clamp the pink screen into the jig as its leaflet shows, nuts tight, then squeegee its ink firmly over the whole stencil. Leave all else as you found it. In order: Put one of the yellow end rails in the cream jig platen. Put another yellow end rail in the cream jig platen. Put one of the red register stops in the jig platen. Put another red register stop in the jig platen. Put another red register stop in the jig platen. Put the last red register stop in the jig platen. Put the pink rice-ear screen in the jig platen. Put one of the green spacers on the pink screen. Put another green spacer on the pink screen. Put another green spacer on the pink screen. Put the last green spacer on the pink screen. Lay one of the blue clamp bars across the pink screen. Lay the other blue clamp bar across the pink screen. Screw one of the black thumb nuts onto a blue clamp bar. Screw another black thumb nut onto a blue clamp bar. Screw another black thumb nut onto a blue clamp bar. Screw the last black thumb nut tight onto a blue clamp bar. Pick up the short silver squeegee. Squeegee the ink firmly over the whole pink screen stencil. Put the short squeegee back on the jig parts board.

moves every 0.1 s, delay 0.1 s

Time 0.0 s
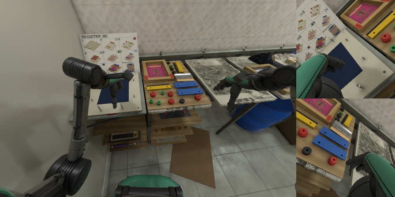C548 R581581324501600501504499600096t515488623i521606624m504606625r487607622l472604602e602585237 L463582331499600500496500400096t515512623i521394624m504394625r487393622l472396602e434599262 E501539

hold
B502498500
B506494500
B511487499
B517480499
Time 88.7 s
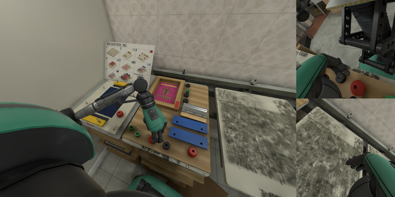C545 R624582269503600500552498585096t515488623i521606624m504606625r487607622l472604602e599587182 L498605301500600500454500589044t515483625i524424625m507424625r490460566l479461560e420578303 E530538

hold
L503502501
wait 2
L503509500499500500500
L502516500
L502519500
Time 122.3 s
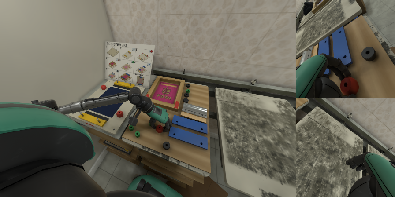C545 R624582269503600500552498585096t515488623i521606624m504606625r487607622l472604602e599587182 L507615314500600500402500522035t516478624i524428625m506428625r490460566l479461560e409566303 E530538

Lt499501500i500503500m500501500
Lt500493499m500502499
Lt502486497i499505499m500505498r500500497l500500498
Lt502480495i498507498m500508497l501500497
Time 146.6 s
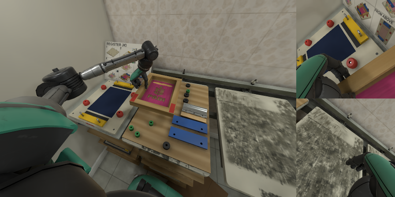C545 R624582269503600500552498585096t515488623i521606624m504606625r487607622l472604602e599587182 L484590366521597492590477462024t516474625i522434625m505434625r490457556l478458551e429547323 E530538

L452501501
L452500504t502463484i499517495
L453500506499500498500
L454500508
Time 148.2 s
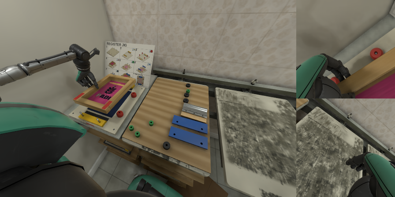C545 R624582269503600500552498585096t515488623i521606624m504606625r487607622l472604602e599587182 L409594377526596489589472463024t515473625i523434625m506434625r490457556l478458551e393532293 E530538

L501519500
L503510499
L504503499
hold
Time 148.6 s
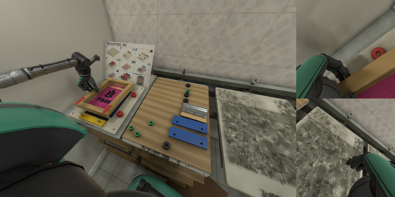C545 R624582269503600500552498585096t515488623i521606624m504606625r487607622l472604602e599587182 L406602377525596489589473463024t515474625i523434625m506434625r490457556l478458551e393532294 E530538

L504500500499500498500
Lt503463483i498517494m500516494
hold
L503500500501500498500
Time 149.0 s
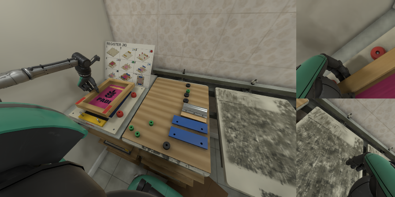C545 R624582269503600500552498585096t515488623i521606624m504606625r487607622l472604602e599587182 L407602377526596490589472463024t515473624i523434625m506434625r490457556l478458551e393532294 E530538

L503502499504500497500
L503504499504500497500
L503504499
L503504500500500499500
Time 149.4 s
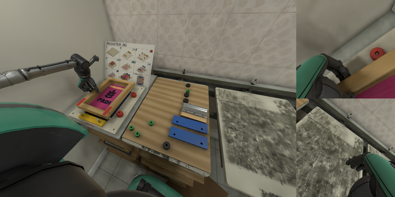C545 R624582269503600500552498585096t515488623i521606624m504606625r487607622l472604602e599587182 L407602377528596494588472462024t515473624i523435625m507434625r490457556l478458551e392531292 E530538

L502505500
L503506500
L503506499
L503506499
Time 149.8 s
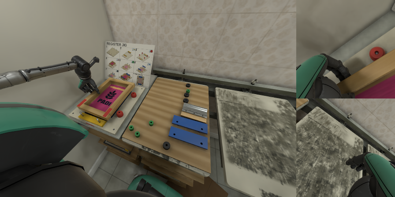C545 R624582269503600500552498585096t515488623i521606624m504606625r487607622l472604602e599587182 L407604377527596495588473462024t514473624i523435625m507434625r490457556l478458551e392531292 E530538

L503506499
L503506500
L503506500
L503506500
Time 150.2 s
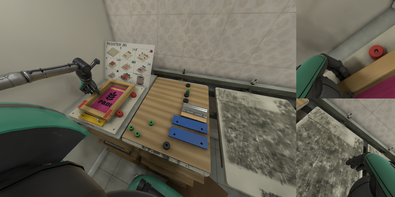C545 R624582269503600500552498585096t515488623i521606624m504606625r487607622l472604602e599587182 L407607377527596495588473462024t514473624i523435625m507434625r490457556l478458551e392531292 E530538

L503507499
L503507499t505463483
L503507500
L504505500
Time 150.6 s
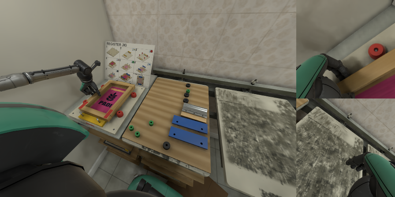C545 R624582269503600500552498585096t515488623i521606624m504606625r487607622l472604602e599587182 L407609377528596495588473462024t515473624i523434625m507434625r490457556l478458551e392532293 E530538

L504503500
hold
hold
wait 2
L503500499
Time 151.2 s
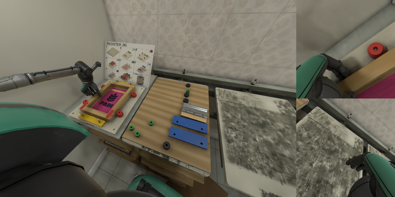C545 R624582269503600500552498585096t515488623i521606624m504606625r487607622l472604602e599587182 L407611377527596495588473462024t515473624i523434625m507434625r490457556l478458551e393532293 E530538

L504500498
hold
L505500498
hold
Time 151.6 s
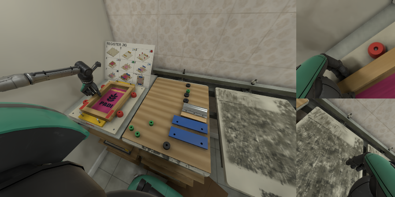C545 R624582269503600500552498585096t515488623i521606624m504606625r487607622l472604602e599587182 L407611377527596495588473462024t515473624i524434625m507434625r490457556l478458551e393532293 E530538

hold
L502498500500500499500
hold
hold
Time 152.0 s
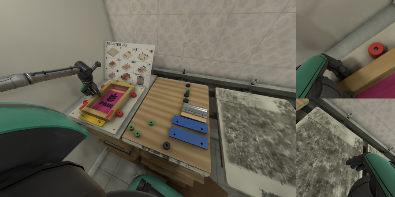C545 R624582269503600500552498585096t515488623i521606624m504606625r487607622l472604602e599587182 L407610377527596496589473462024t515473624i524434625m507433625r490457556l478458551e392532293 E530538

hold
L502500499
hold
L503501499499500500500t502478493i499510497m499510497
L505503499t500498500i500501500m500501500
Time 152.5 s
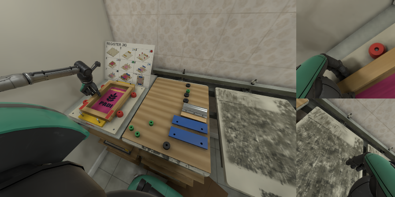C545 R624582269503600500552498585096t515488623i521606624m504606625r487607622l472604602e599587182 L407610377527596496589474462024t515473624i524434625m507433625r490457556l478458551e392531292 E530538

L506503499498500499500t500501500i500499500m500499500
Lt500501500i500498500m500498500
Lt500501500i500499500m500499500
Lt500502500i500498500m500498500
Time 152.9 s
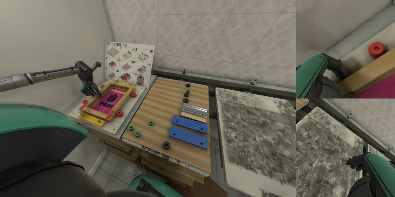C545 R624582269503600500552498585096t515488623i521606624m504606625r487607622l472604602e599587182 L407610377527596495589473462029t515475625i524431626m507431626r490457556l478458551e392532293 E530538

L504502500t500508500i500493500m500493500r500501502l500501501
Lt500506500i500492500m500493500r500502506l501502505
Li500495500r500501504l500501504
Li500501500m500501500r500502504l500501503
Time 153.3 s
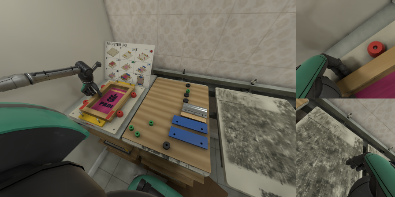C545 R624582269503600500552498585096t515488623i521606624m504606625r487607622l472604602e599587182 L407610377527596495589473462041t515481625i524425626m507425626r490459558l478460553e392532293 E530538

L502496500r500501505l500500502
L502485500t500499500
L505472501500501500500t500499500r500499503l501500502
L511462503500504500500r500500502
